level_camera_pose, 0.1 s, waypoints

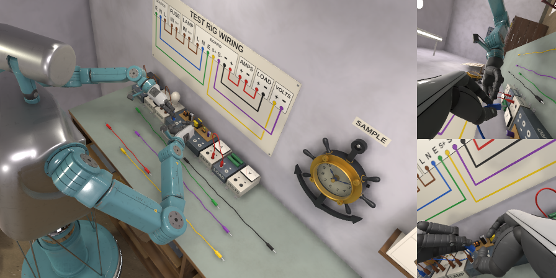R 0 970 967, -39 34 85, 91 0 42, 13, tips 18 27 106, 18 67 107, 6 44 74. L -25 954 1001, 66 74 -10, -42 48 77, 0, tips 16 -34 124, 16 -55 126, 6 -44 63. Base. Camera 1136, 10 73 67, 99 -13 0
R500742492461534585591500542013t500500500i500500500m500500500 L494739500566574490458548577000t500500500i500500500m500500500 B500500500

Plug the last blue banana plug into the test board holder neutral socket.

R510751481474548584595500530013 L491746507556582514444524579000t502487496i503513495 B501500500
